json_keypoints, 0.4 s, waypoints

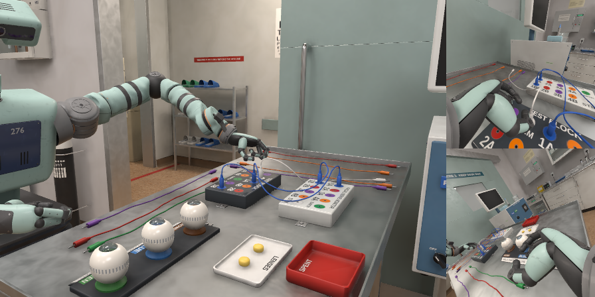R 492 -84 970, -21 95 -21, 98 21 -5, 10, tips 15 23 91, 15 55 91, 5 37 62. L 578 478 943, 61 -43 -67, -60 -80 -3, 8, tips 16 -25 91, 15 -55 91, 6 -37 56. Base. Camera 1029 -399 1194, -53 82 -21, 84 54 0
{"right": {"points": [517.4, -198.3, 995.3, 477.0, -86.8, 971.2, 506.7, -80.6, 969.7], "thumb": [14.5, 23.0, 90.6], "index": [14.9, 55.3, 91.1], "middle": [5.2, 36.7, 62.1]}, "left": {"points": [504.7, 529.8, 1022.4, 569.2, 466.6, 942.0, 586.3, 489.3, 943.0], "thumb": [16.2, -24.9, 90.6], "index": [15.4, -54.6, 91.2], "middle": [5.5, -37.3, 55.5]}, "base": [0.0, 0.0, 0.000]}

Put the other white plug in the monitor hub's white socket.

{"right": {"points": [517.6, -198.4, 994.9, 477.5, -86.9, 970.7, 506.7, -80.8, 969.3], "thumb": [14.6, 22.7, 90.6], "index": [14.9, 55.3, 91.0], "middle": [5.2, 36.8, 61.4]}, "left": {"points": [489.3, 540.5, 1074.9, 553.0, 476.4, 994.5, 571.4, 500.7, 995.5], "thumb": [15.0, -22.8, 90.7], "index": [14.7, -55.8, 91.2], "middle": [5.5, -36.4, 61.6]}, "base": [0.0, 0.1, 0.000]}
